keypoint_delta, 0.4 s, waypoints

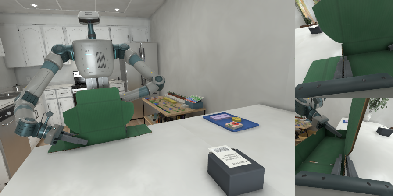R -341 365 707, 84 47 27, 31 0 -95, 16. L -155 366 815, 27 50 -82, -95 0 -31, 2. Base. Camera 1325, -1 22 98, 100 6 0

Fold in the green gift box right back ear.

R427448473484525497483528497 L501500500504499501495499498 B500500500
